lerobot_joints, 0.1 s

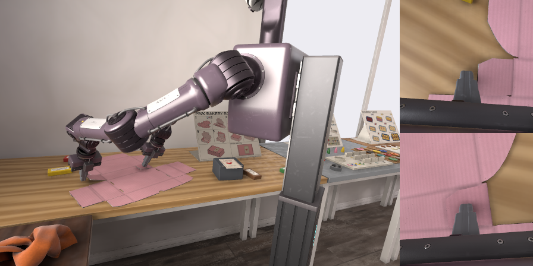R joints 82 7 -118 66 -41 -18 -14, 622 5 823, 47 11 -88, -23 -94 -24, 0. L joints 50 34 -47 54 -54 -30 -112, 678 294 831, 41 -8 -91, -19 -98 0, 0. Torso joints 771. Base. Camera -202 769 1261, 53 -81 -23, -83 -56 6
{"right_j1.pos": 81.6, "right_j2.pos": 7.2, "right_j3.pos": -117.9, "right_j4.pos": 66.1, "right_j5.pos": -40.5, "right_j6.pos": -17.8, "right_j7.pos": -13.7, "right_grip.pos": 0, "left_j1.pos": 49.9, "left_j2.pos": 34.0, "left_j3.pos": -46.9, "left_j4.pos": 54.1, "left_j5.pos": -53.9, "left_j6.pos": -29.8, "left_j7.pos": -111.8, "left_grip.pos": 0, "t1.pos": 771.1, "forward.pos": 0.0, "left.pos": 0.0, "turn_left.pos": 0.0}

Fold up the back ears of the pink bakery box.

{"right_j1.pos": 81.0, "right_j2.pos": 6.6, "right_j3.pos": -118.2, "right_j4.pos": 65.0, "right_j5.pos": -40.3, "right_j6.pos": -17.4, "right_j7.pos": -14.0, "right_grip.pos": 0, "left_j1.pos": 49.4, "left_j2.pos": 33.5, "left_j3.pos": -47.3, "left_j4.pos": 55.0, "left_j5.pos": -53.1, "left_j6.pos": -30.4, "left_j7.pos": -111.2, "left_grip.pos": 0, "t1.pos": 770.6, "forward.pos": 0.1, "left.pos": 0.0, "turn_left.pos": 0.0}
